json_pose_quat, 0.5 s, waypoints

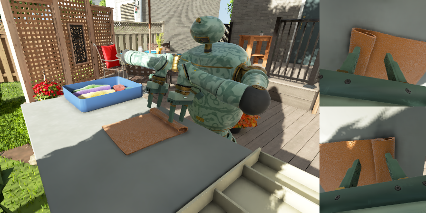R 441 -92 862, 21 -3 -98, -98 -3 -21, 53. L 459 95 861, 21 -2 -98, 98 -6 21, 52. Base. Camera 975 620 1232, -58 -72 -39, -78 62 1
{"right": {"position": [0.441, -0.092, 0.862], "rotation": [0.063, -0.711, 0.695, -0.085], "gripper": 0.053}, "left": {"position": [0.459, 0.095, 0.861], "rotation": [0.079, 0.723, 0.682, 0.072], "gripper": 0.052}, "base": [0.000, 0.000, 0.000]}

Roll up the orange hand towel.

{"right": {"position": [0.412, -0.087, 0.829], "rotation": [0.063, -0.711, 0.694, -0.088], "gripper": 0.050}, "left": {"position": [0.426, 0.098, 0.827], "rotation": [0.085, 0.722, 0.682, 0.076], "gripper": 0.049}}
